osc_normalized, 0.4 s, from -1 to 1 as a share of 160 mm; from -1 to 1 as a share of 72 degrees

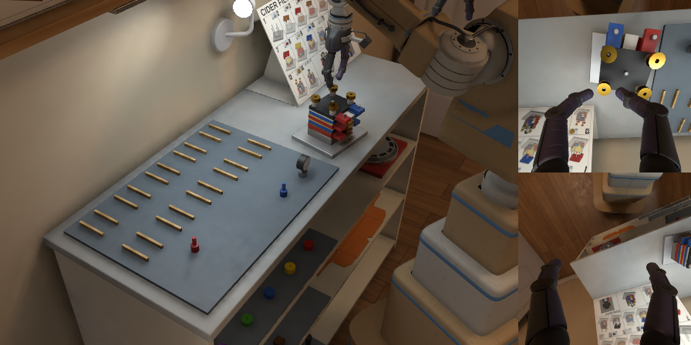R 387 -134 267, 0 0 -100, 0 100 0, 126, tips 0 -74 146, 0 74 147. L 457 182 154, 0 0 -100, -41 91 0, 33, tips 0 25 146, 0 -25 146. Base. Camera -550 1035 871, 67 -41 -62, -53 -85 0

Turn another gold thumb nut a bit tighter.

[0.000, 0.000, 0.000, 0.000, 0.000, 0.000, -1.00, 0.000, 0.000, 0.000, 0.000, 0.000, 0.000, 0.014, 0.008, 0.001, 0.000, -0.004, 0.092, 0.47, 0.000, 0.000, 0.000, 0.000, 0.000, 0.000, 0.000, 0.000, 0.000]
